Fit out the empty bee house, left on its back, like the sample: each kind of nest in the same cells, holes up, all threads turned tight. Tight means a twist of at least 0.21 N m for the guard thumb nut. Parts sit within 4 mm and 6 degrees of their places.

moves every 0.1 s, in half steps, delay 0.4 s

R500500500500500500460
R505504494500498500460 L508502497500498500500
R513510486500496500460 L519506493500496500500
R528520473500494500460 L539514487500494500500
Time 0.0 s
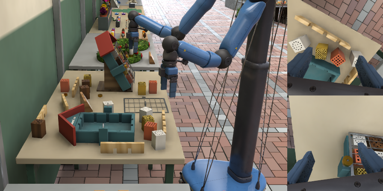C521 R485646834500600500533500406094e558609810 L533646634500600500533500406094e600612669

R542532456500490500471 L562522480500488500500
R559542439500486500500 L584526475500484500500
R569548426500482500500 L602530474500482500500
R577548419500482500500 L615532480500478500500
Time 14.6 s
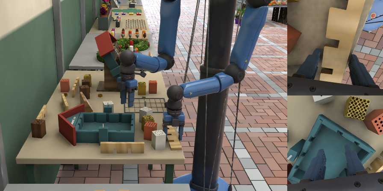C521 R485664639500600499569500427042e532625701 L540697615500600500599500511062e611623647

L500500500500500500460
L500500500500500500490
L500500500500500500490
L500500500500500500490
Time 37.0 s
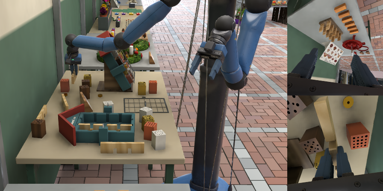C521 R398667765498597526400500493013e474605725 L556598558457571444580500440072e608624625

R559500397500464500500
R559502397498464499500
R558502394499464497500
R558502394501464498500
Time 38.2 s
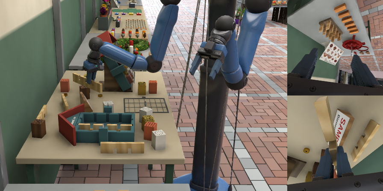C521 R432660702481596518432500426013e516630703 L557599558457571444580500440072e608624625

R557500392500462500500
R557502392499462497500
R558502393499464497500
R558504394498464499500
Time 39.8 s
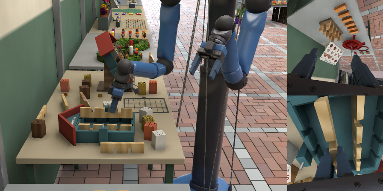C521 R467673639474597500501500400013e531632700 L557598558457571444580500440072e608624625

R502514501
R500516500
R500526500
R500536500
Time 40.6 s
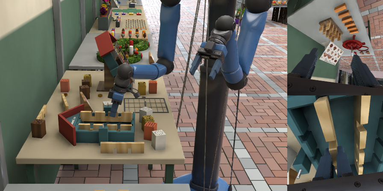C521 R467681639474597500501500400013e532632701 L557599558457571444580500440072e608624625

hold
hold
hold
hold
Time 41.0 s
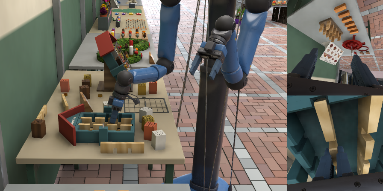C521 R467687639474597500501500400013e532632701 L557599558457571444580500440072e608624625

hold
R500500500500500500517
hold
hold
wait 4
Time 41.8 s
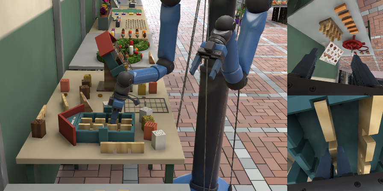C521 R467688639474597500501500400013e532632701 L557598558457571444580500440072e608624625

hold
R500492500
R499482502
R495466502500498500500
R488448503500494500500
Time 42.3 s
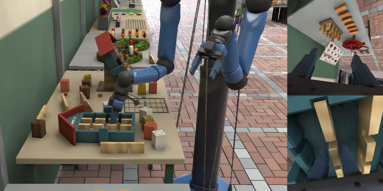C521 R467688639474597500501500400030e532632701 L557599558457571444580500440072e608624625

R471434506501484503512
R448430513503474503500
R425436520503464503500 L500500500
R407448525505454504500
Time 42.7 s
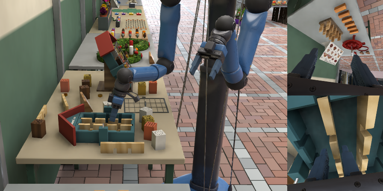C521 R466682639474597500502500400030e532632701 L557599558457571444580500440072e608624625

R397456527506448505500
R394460528506446505500
R394462528506446507500
R394460528506446507500
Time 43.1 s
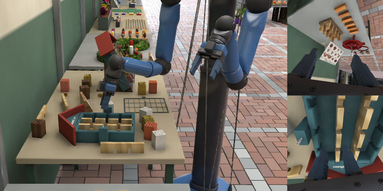C521 R453668643472596495525502403040e528631698 L557599558457571444580500440072e608624625

R396460529506446507500
R396460529504446506500
R396460529504446506500
R396460529506446507500
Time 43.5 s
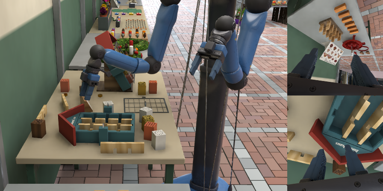C521 R426658650472595486566508425042e510627692 L557599558457571444580500439072e608624625

R396460529506446507500
R399460528506448507500
R406462527506452507500
R421468523505458504500
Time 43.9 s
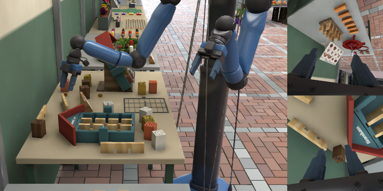C521 R406650655476595479588513454042e495621691 L557599558457571444580500439072e608624625

R441476517503468503500
R462484511503480503500
R480492504501490503500
hold
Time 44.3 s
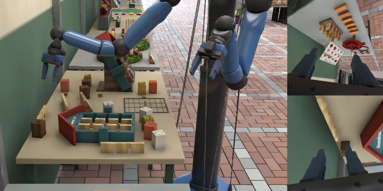C521 R384642662481595474598517491042e474607692 L556599558457571444580500439072e608624625

R500498500
hold
hold
R502504501 L500502500
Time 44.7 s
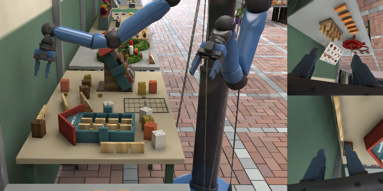C521 R376639664483595473598519505042e464596693 L557599558457571444580500440072e608624625

R502512501e500514500 L500512500e500512500
R500524500e500526500 L500526500e500528500
R500536500e498536499 L500538500e502538501
R500546500e500540500 L500546500e504542506
R500548500e501540498 L500546500e504542506
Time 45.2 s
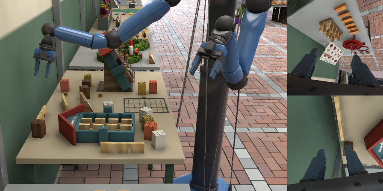C521 R376640664483595473598519505042e464598693 L557599558457571444580500440072e608625626

R500542500e500540500 L500540500e502540501
R500536500e500540500 L502538501e500540500
R500536500e500540500 L502538501e500540500
R500540500e500540500 L500540500e502540501
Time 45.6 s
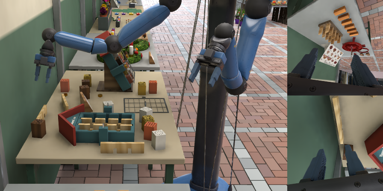C521 R376647664483595473598519505042e464604693 L557607558457571444580500440072e609632626

R500540500e500540500 L500540500e500540500
R502538501e500540500 L500538500e499540497
R502536501e500540500 L500536500e499540497
R500538500e500540500 L502536501e500540500
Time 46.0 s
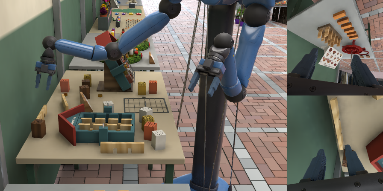C521 R376658664483595473598519505042e464615693 L557618558457571444580500440072e609643627

R500540500e498538499 L502538501e500540500
R500534500e498538499 L500536500e499538497
R500522500e498536499 L500524500e493532490
R500508500 Le495518491
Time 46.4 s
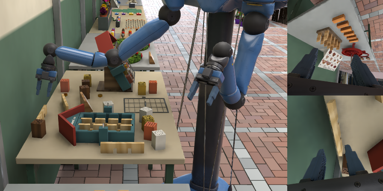C521 R376666664483595473598519505042e464622693 L557625558457571444580500440072e609650627

L500500500
hold
hold
R502502501
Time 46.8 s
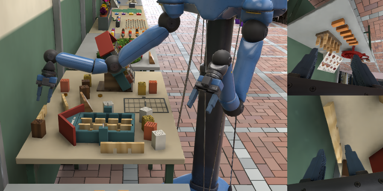C521 R376674664483595473598519505042e464631693 L557633558457571444580500440072e608658625

R500502500500500500490
R499508497502498501500
R500518496
R497534492
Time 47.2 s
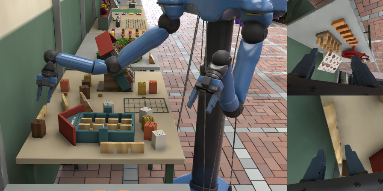C521 R376673664483595473598519505042e464631693 L557633558457571444580500440072e608658625

R494548489
R491552485
R491552485
R492538488
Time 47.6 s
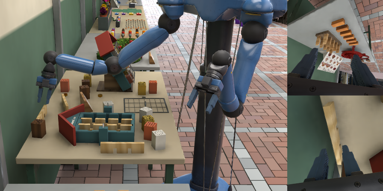C521 R376676663483595473598519506032e464631692 L557633558457571444580500440072e608658625

R494524493
R499512497
R500504500500500500468
R500502500
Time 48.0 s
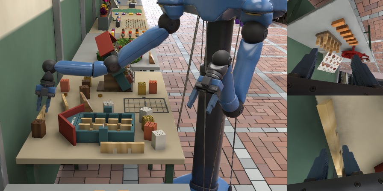C521 R374688660483595473598519506032e462628690 L557633558457571444580500440072e608658625

hold
R500500500
R500500500
hold
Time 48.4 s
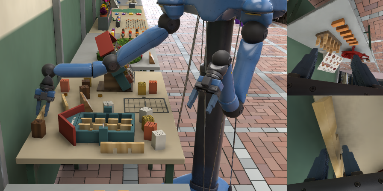C521 R374690659483595473598519506032e462627690 L557633558457571444580500440072e608658625

hold
hold
hold
R500498500 L500498500
